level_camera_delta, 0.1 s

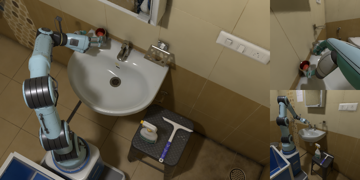R -200 1506 916, 40 69 60, 87 -10 -48, 80, tips 18 7 148, 28 105 149, 7 104 149, -12 48 79, -26 47 71. Camera 2456, 1 93 38, 100 -1 0

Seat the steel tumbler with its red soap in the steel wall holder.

R506511509500500500501t500500500i500500500m501500500r500500500l501500500
